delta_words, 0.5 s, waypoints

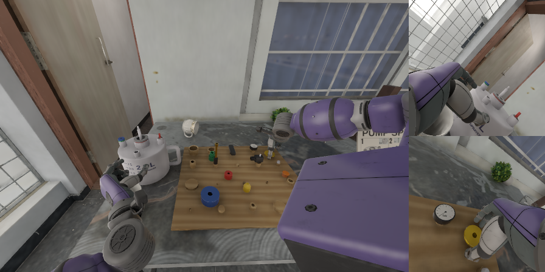R 317 410 538, 0 100 0, 47 0 88, 60, tips 15 10 124, 24 87 126, 6 83 126, -10 40 66. L -219 294 321, 7 13 99, 98 19 -9, 41, tips 15 -8 125, 15 -86 126, 6 -44 75, -10 -40 66. Base. Head -48 31. Camera 442, 0 51 86, 100 0 0

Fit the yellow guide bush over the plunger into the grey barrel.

R right 0 tipaway 0 close 15t500508500i500493500m500490500r500500500 L close 1t500500500i500501500m500500500r500500500 B500500500 E500500
